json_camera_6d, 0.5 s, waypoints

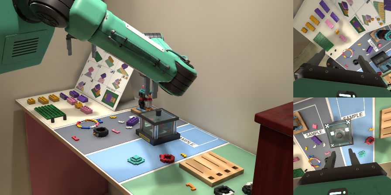R 16 -16 1554, -2 94 34, 55 29 -78, 42. L -299 -202 1787, -2 94 34, 95 12 -28, 110. Base. Camera 709, 2 -94 -34
{"right": {"position": [0.016, -0.016, 1.554], "rotation": [0.836, -0.167, 0.523, 0.549, 0.295, -0.782], "gripper": 0.042}, "left": {"position": [-0.299, -0.202, 1.787], "rotation": [0.302, -0.317, 0.899, 0.953, 0.116, -0.279], "gripper": 0.110}, "base": [0.000, 0.000, 0.000]}

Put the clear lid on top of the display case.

{"right": {"position": [-0.028, -0.017, 1.516], "rotation": [0.835, -0.162, 0.525, 0.549, 0.294, -0.782], "gripper": 0.042}, "left": {"position": [-0.298, -0.201, 1.787], "rotation": [0.307, -0.317, 0.897, 0.952, 0.119, -0.284], "gripper": 0.110}, "base": [0.000, 0.000, 0.000]}
